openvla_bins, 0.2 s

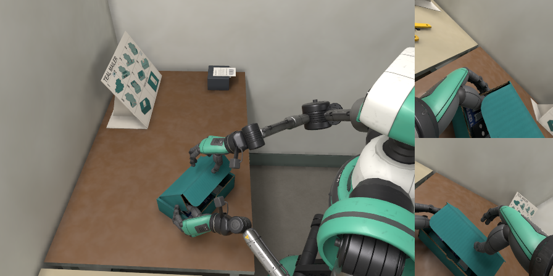R -11 92 1082, -21 65 73, -92 -39 8, 54, tips 15 12 125, 24 81 126, 7 81 125, -10 40 66, -22 39 59. L -90 231 1081, -50 -35 79, 80 -54 27, 0, tips 15 -38 123, 23 -51 124, 7 -53 123, -10 -43 56, -22 -42 51. Base. Camera 1028, -2 -71 -71

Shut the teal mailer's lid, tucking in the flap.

124 135 132 125 138 116 143 128 128 128 128 128 128 128 128 128 128 128 128 128 128 128 128 128 128 128 128 128 0 128 128 128 128 128 128 128 128 128 128 128 128 128 128 128 128 128 128
